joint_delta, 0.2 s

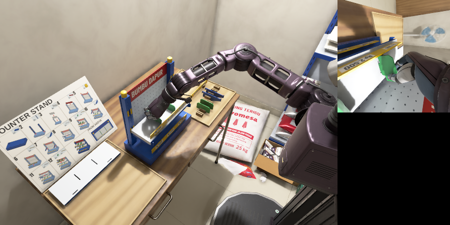R joints 104 22 -111 81 90 -35 -44, 639 -2 189, 65 -17 -74, 1 98 -21, 0, tips 13 34 105, 18 46 105, 3 44 105, -11 42 103, -24 41 92. Torso joints 571. Base. Camera 291 555 873, 30 -63 -72, -90 -44 0

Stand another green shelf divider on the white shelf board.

R498495501494500501500500t500511496i499494498m500498499r501498499l500501500 B500500500
